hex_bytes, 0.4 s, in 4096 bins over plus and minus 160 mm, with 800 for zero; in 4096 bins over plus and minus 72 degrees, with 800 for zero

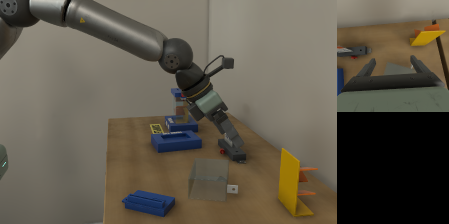R 140 248 762, 56 82 6, 15 -3 -99, 100. Camera 371, 0 24 97, 100 1 0

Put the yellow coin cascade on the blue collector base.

982CF18D07F6952840179
